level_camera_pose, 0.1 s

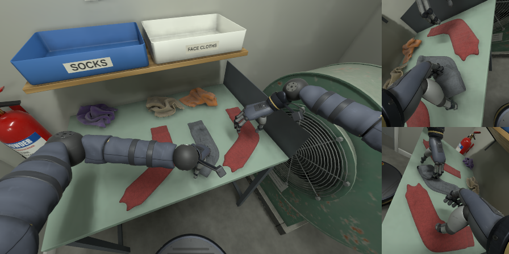R 241 500 423, 0 100 0, -100 0 5, 63, tips 15 8 124, 21 85 125, 4 86 125, -12 86 122, -28 88 109. L 43 578 303, -1 100 -3, -46 -3 -89, 90, tips 15 6 124, 21 -99 125, 4 -100 125, -13 -99 121, -28 -99 105. Base. Head 0 49. Camera 1400, 0 75 66, 100 0 0
R560625356500600500400500505063t500500500i500500500m500500500r500500500l500500500 L511645326499600497454497411090t500500500i500500500m500500500r500500500l500500500 B500500500 E500500

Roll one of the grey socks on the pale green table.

R553627357499600500400499494063t500499500i500501500r500501500 Lm500501500l500498499 E501499
